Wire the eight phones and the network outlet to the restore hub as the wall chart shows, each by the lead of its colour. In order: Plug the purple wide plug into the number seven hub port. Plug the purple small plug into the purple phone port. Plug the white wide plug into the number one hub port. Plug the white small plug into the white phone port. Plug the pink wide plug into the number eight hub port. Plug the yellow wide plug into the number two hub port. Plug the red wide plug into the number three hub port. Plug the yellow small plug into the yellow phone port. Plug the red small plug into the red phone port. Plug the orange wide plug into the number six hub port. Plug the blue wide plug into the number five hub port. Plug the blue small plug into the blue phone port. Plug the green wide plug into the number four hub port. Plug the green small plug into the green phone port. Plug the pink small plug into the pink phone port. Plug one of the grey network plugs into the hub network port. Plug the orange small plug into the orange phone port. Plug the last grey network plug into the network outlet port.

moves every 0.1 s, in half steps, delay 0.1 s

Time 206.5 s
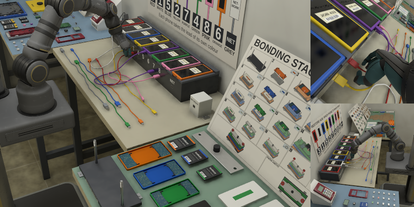C533 R467693655505592539550532420010t515523590i514556592m506536563e413615593

R514450393491552500500
R531464378488560500500
R542480370488566500500
R546490368488566500500
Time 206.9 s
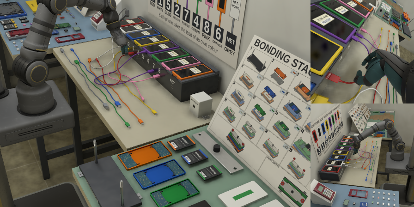C533 R470684637517593532524527407010t515523590i514556592m506536563e409609585

R546496368487564502500
R546498368489564503500
R548498369489564503500
R548500369488564505500
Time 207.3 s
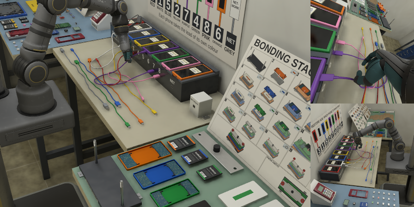C533 R477683617525595519492522403010t515523590i514556592m506536563e411609583

R546500368490564506500e543514485
R548500369490564506500
R546500368492564507500
R548502369492562507500
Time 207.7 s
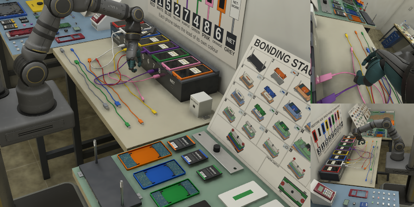C533 R485683594526596504455516412010t515523590i514556592m506536563e417611580

R548510369493560508500
R548520369493556508500
R544540376493550508500
R541556385496542507500
